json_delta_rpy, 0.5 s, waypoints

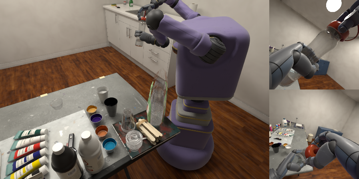R 469 -77 1198, 10 49 -87, 94 24 24, 41, tips 18 12 106, 26 68 107, 7 69 107. L 508 -43 1099, 80 -55 -23, -59 -64 -49, 0, tips 17 -29 100, 26 -42 102, 7 -42 102. Camera 293 1022 1439, 17 -78 -61, -98 -21 1

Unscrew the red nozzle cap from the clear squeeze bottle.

{"right": {"position": {"x": -0.9, "y": -14.6, "z": 22.0}, "rotation": {"roll": 0.2, "pitch": 0.8, "yaw": -0.5}, "grip": 0.32, "thumb": {"thumb_x": 1.1, "thumb_y": 51.0, "thumb_z": -25.0}, "index": {"index_x": 0.0, "index_y": -37.1, "index_z": -17.4}, "middle": {"middle_x": 0.0, "middle_y": -22.3, "middle_z": -6.3}}, "left": {"position": {"x": -0.9, "y": 3.8, "z": 0.0}, "rotation": {"roll": -0.7, "pitch": 0.9, "yaw": 0.0}, "thumb": {"thumb_x": 3.2, "thumb_y": -33.0, "thumb_z": -18.0}, "index": {"index_x": 0.0, "index_y": 20.0, "index_z": -16.0}, "middle": {"middle_x": 0.0, "middle_y": 0.1, "middle_z": 1.9}}}
